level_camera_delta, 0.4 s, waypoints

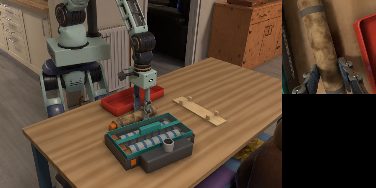R 12 576 958, 0 100 0, -63 0 78, 40. Base. Camera 611, 1 46 89, 100 -2 0

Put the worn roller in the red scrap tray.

R498438507500500500491 B500500500
